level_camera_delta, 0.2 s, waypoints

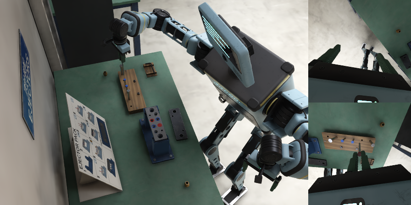R -185 1302 1368, 0 100 0, -56 -1 83, 11. L 373 1232 642, 1 100 0, -74 0 67, 110. Base. Camera 1510, -1 77 64, 100 1 0

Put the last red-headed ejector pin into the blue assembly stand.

R502490495500500500489 L500500500 B500500500
